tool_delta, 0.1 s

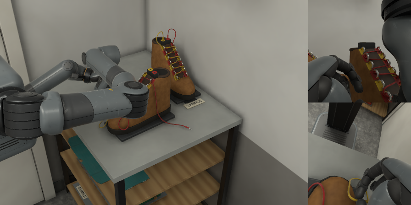R -162 847 1157, 44 89 12, -86 46 -20, 0, tips 17 38 107, 24 52 109, 6 45 63, -13 42 57. L -137 830 1237, 62 64 -46, -78 47 -41, 3, tips 18 -32 108, 25 -60 109, 6 -44 75, -13 -41 67. Base. Camera 951, 0 58 81, 100 0 0

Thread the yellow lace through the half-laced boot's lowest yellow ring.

R518485511500500498500t502505498i500493496m500500500r500500500 L495528516514514506500t500500500i500500500m500500499r500500500 B500500500
